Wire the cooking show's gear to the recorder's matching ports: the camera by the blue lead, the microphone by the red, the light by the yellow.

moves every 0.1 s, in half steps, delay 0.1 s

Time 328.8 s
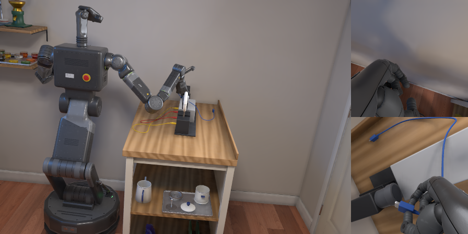C521 R519665816490543590541584465001t518535607i519557609m506545563r490543556l478542551e478672731 L351667863553584495559459430010t517471606i517435608m506457574r490460566l478461560e284662816

R397536458522532529500e388572466
R408546435527514532500e364566453
R435556439533512532500e353558461
R464564463536522527500
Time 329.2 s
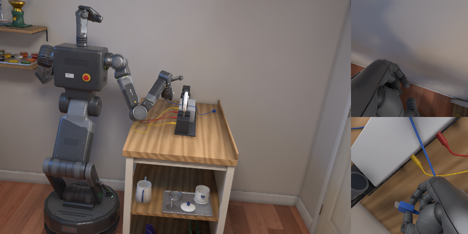C521 R502674805499524597516596476001t518535607i519557609m506545563r490543556l478542551e452686724 L351667863553584496559459430010t517471606i517435608m506457574r490460566l478461560e284662816

R498564502531536518500
R523558535522546511500
R534550552515548506500
R534546552515546504500
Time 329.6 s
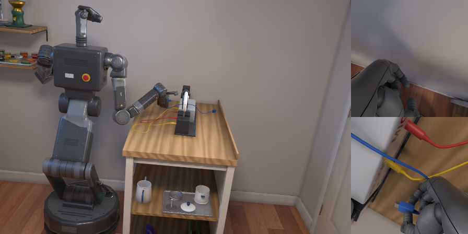C521 R505685809526507596503600492001t518535607i519557609m506545563r490543556l478542551e431693732 L351667863553584496559459430010t517471606i517435608m506457574r490460566l478461560e284662816

R528538542512540502500e455512553
R523530533510532501500e474504528
R515518522506522499500e491500507
R510510513504514499500e496500501
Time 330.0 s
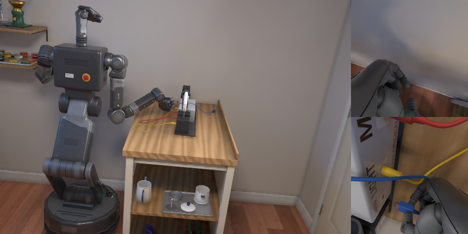C521 R511692816548500588501600500001t518535607i519557609m506545563r490543556l478542551e424694739 L351667863553584496559459430010t517471606i517435608m506457574r490460566l478461560e284662816

R505504505e500500498
hold
R500498502
hold
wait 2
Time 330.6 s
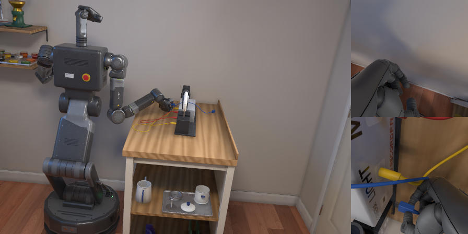C521 R512693817550499587501600500001t518535607i519557609m506545563r490543556l478542551e424694739 L351667863553584496559459430010t517471606i517435608m506457574r490460566l478461560e284662816

hold
R500500500
R502500502
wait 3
R510498499496500501500
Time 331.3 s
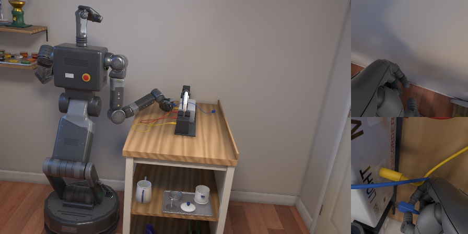C521 R512693817550499587501600500001t518535607i519557609m506545563r490543556l478542551e425694739 L351667863553584496559459430010t517471606i517435608m506457574r490460566l478461560e284662816

R520498495492500499500
R523498495492500499500
R518498497494500499500
R510498501
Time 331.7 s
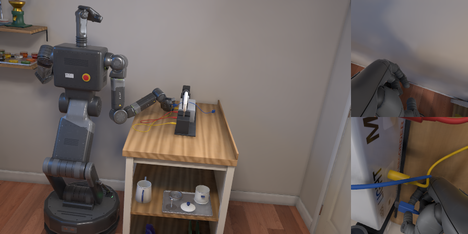C521 R516693816550503587501600496001t518535607i519557609m506545563r490543556l478542551e429694740 L351667863553584496559459430010t517471606i517435608m506457574r490460566l478461560e284662816

hold
hold
hold
hold
R500496500498498498500
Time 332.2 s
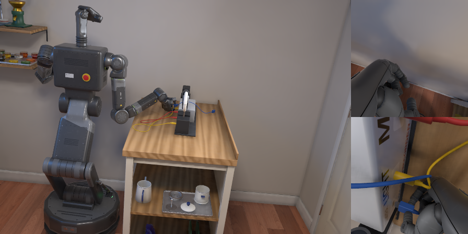C521 R517693817550504586501600495001t518535607i519557609m506545563r490543556l478542551e430694740 L351667863553584496559459430010t517471606i517435608m506457574r490460566l478461560e284662816

R504496499
R510498499
R512498498
R512498498500500500500
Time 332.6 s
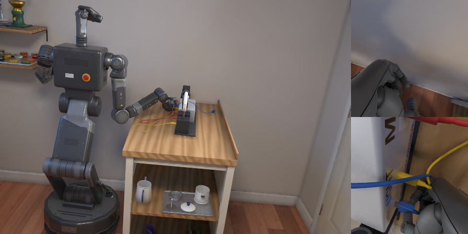C521 R518693817550504587502600494001t518535607i519557609m506545563r490543556l478542551e431694740 L351667864553584495559459430010t517471606i517435608m506457574r490460566l478461560e284662816

R510496499
hold
hold
R500496498
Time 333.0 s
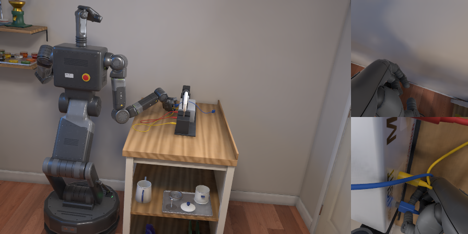C521 R518693817550504586501600495001t518535607i518557609m506545563r490543556l478542551e431694741 L350667864554584495558459430010t517471606i517435608m506457574r490460566l478461560e284662816

R494496499
R490498499
R490498499
hold
